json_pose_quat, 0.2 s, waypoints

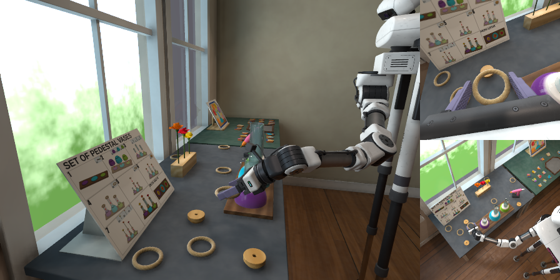R 656 613 906, 82 0 -57, -1 -100 -1, 80. Base. Camera 393 1273 1255, 43 -87 -26, -90 -44 0
{"arm": {"position": [0.656, 0.613, 0.906], "rotation": [0.000, -0.886, 0.005, -0.464], "gripper": 0.080}, "base": [0.000, 0.000, 0.000]}

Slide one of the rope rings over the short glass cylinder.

{"arm": {"position": [0.639, 0.538, 0.999], "rotation": [-0.099, -0.880, 0.216, -0.411], "gripper": 0.070}}
